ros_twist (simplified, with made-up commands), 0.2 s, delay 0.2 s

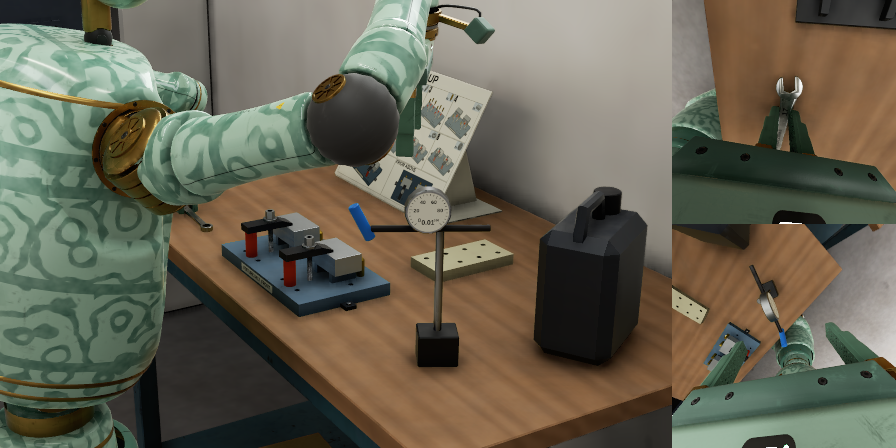R 396 -334 333, -1 0 -100, -61 -79 0, 110. L 382 398 12, 0 1 -100, 100 -7 0, 15. Base. Camera -329 -1454 716, 45 82 -35, 87 -49 -1

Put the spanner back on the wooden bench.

right_twist: {linear: {x: 0.000, y: 0.000, z: 0.000}, angular: {x: 0.00, y: 0.00, z: 0.00}}
right_gripper: {position: 0.110}
left_twist: {linear: {x: 0.000, y: 0.001, z: 0.024}, angular: {x: 0.00, y: 0.00, z: 0.00}}
left_gripper: {position: 0.028}
cmd_vel: {linear: {x: 0.000, y: 0.000}, angular: {z: 0.00}}
